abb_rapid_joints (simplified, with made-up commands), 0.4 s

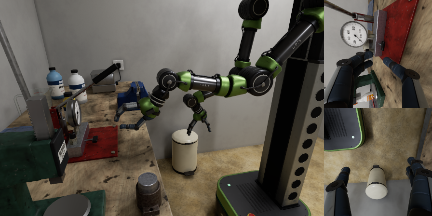R joints 0 0 74 0 -114 0, 364 -221 676, 0 0 -100, 100 0 0, 126, tips 0 -75 146, 12 74 147, -12 74 147. L joints -3 34 67 -1 -73 3, 848 184 995, 93 -1 -37, -37 0 -93, 22, tips 0 20 146, 12 -19 147, -12 -19 147. Torso joints 665. Camera 826 883 1319, -18 -91 -37, -98 20 -3
T_ROB_R: MoveAbsJ [0.0,-0.5,74.2,0.0,-113.8,0.1], v10, fine, tool0;
T_ROB_R: g_MoveTo 126.1;
T_ROB_R: Set_thumb [0.0,-74.8,145.6];
T_ROB_R: Set_index [11.5,73.6,146.7];
T_ROB_R: Set_middle [-11.5,73.6,146.7];
T_ROB_L: MoveAbsJ [-3.4,34.3,66.5,-1.2,-72.7,2.9], v10, fine, tool0;
T_ROB_L: g_MoveTo 22.3;
T_ROB_L: Set_thumb [0.0,20.2,145.5];
T_ROB_L: Set_index [11.5,-19.1,146.7];
T_ROB_L: Set_middle [-11.5,-19.1,146.7];
Set_torso [665.5];

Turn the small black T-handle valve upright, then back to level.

T_ROB_R: MoveAbsJ [0.0,-0.4,73.7,0.0,-113.3,0.0], v150, fine, tool0;
T_ROB_L: MoveAbsJ [-3.4,35.3,71.9,-1.2,-79.0,2.8], v60, fine, tool0;
T_ROB_L: g_MoveTo 22.0;
T_ROB_L: Set_thumb [0.0,19.4,145.1];
T_ROB_L: Set_index [11.5,-18.7,146.6];
T_ROB_L: Set_middle [-11.5,-18.7,146.6];
Set_torso [623.2];
